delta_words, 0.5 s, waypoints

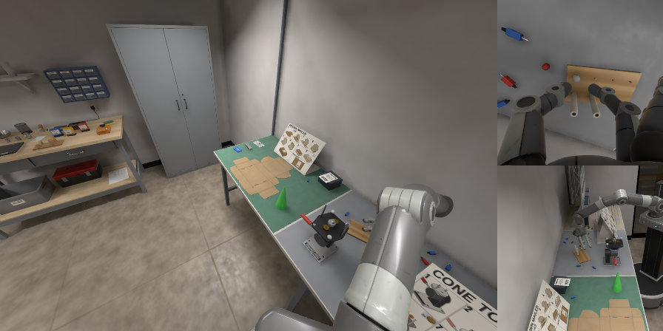R 716 802 427, -5 100 1, -85 -5 52, 28, tips 0 -26 176, 30 125 157, 0 25 178, -30 125 157. Base. Camera 903, 0 62 79, 100 0 0

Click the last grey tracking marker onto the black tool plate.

R right 10 down 63 away 4 ccw 1 tipright 1 close 1t500501500i500500501m500499500r500500500 B500500500
